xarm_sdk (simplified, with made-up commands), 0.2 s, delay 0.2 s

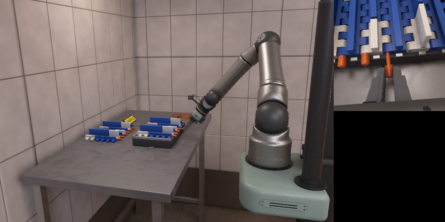R 421 -386 55, 64 -2 -77, -3 -100 0, 11. Base. Camera 149 1017 507, 25 -94 -24, -97 -25 -2
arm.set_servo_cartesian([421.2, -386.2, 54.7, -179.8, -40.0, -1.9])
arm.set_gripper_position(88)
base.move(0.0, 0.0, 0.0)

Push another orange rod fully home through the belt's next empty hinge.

arm.set_servo_cartesian([444.1, -387.2, 55.0, -179.9, -40.0, -1.9])
arm.set_gripper_position(3)
base.move(0.1, 0.1, 0.0)
